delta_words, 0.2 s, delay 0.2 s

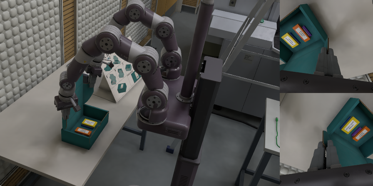R -166 925 1424, -15 99 -8, 47 0 -88, 8. L -247 926 1137, -9 98 15, -86 0 -51, 3. Base. Camera 1125, 6 55 83, 99 -11 0

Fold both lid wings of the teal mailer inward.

R right 8 down 1 near 34 cw 44 close 1 L right 25 away 24 ccw 44 tipright 1 open 5 B500500500
